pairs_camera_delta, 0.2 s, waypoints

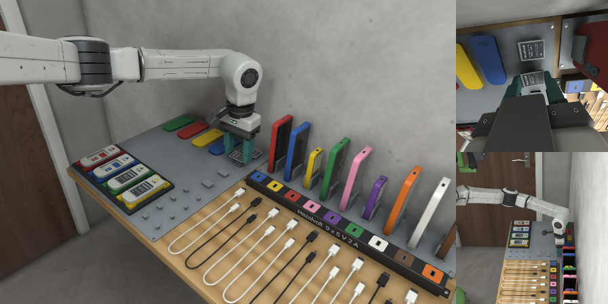R 27 3 880, -2 82 58, 79 37 -49, 49. Base. Camera 544, 2 -82 -58

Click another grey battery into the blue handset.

position x=-80 y=-12 z=-21 rotation rx=-0.9 ry=+20.5 rz=+13.2 grip=-4 | base forward=+0 left=+0 turn_left=+0.0
